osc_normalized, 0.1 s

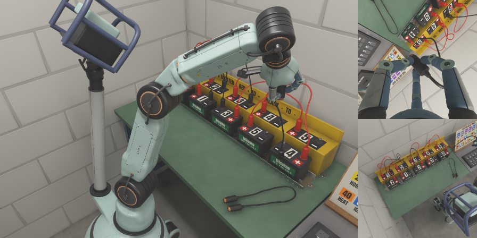R 357 -247 523, 51 16 -84, 81 23 54, 20, tips 0 -17 145, 17 7 145, -17 7 145. Base. Camera -265 -625 949, 45 65 -61, 80 -60 -5

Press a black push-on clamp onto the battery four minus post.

[-0.003, -0.004, 0.011, 0.000, -0.007, 0.001, 0.93, 0.000, 0.000, 0.000, 0.000, 0.000, 0.000, 0.000, 0.000, 0.000, 0.000, 0.000, 0.000]
